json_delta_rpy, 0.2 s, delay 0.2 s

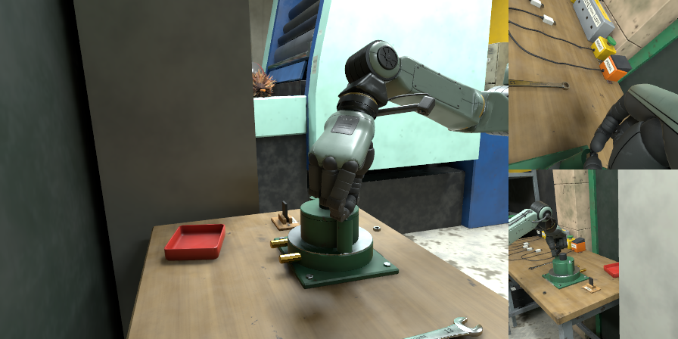R 691 155 916, 8 -7 -99, 68 73 0, 1, tips 22 42 129, 24 69 130, 8 54 76, -14 51 68. Camera 896 643 1110, -14 -97 -21, -99 15 -5

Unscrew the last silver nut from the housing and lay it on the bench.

{"arm": {"position": {"x": 0.2, "y": -0.8, "z": -0.3}, "rotation": {"roll": 0.0, "pitch": 0.0, "yaw": -14.9}, "thumb": {"thumb_x": 0.3, "thumb_y": -1.0, "thumb_z": 1.2}}}
